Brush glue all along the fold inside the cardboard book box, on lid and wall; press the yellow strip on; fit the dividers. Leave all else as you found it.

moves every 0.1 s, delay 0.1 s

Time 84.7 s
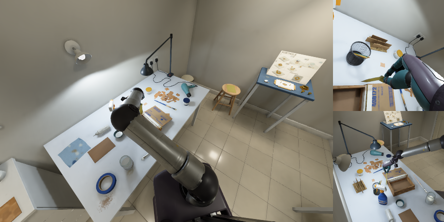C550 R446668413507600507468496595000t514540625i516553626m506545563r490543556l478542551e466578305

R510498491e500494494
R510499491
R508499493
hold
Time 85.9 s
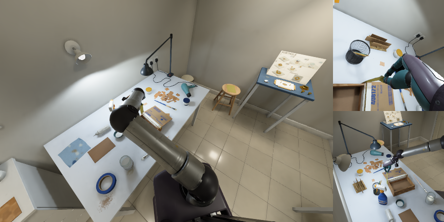C550 R446668413507600506468496595000t514540625i516553626m506545563r490543556l478542551e465579305

R510499491
R510499490
R507499492
hold
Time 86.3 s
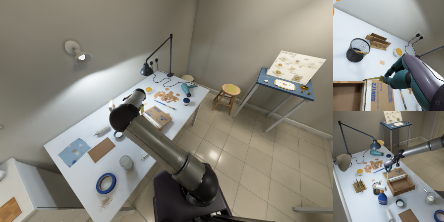C550 R449668411507600507468496595000t514540625i516553626m506545563r490543556l478542551e466577305

hold
hold
hold
hold
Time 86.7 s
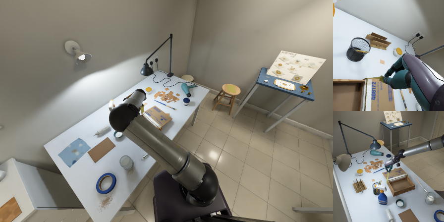C550 R449668410507600507468496595000t514540625i516553626m506545563r490543556l478542551e467576304

hold
hold
R507502495
R512506490
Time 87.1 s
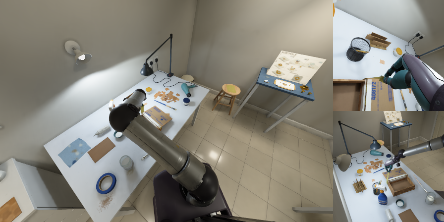C550 R449668410507600507468496595000t514540625i516553626m506545563r490543556l478542551e467576304

R515509486
R516511485
R515512485
R515513486500499500500
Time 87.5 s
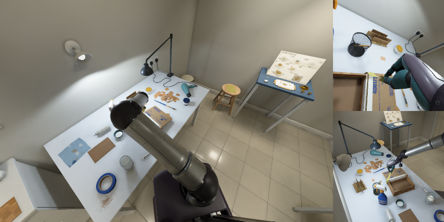C550 R454672406507600507468496595000t514540625i516553626m506545563r490543556l478542551e470571304

R514515487500498500500
R513516488500497501500
R512517488499496501500
R512517489499496501500
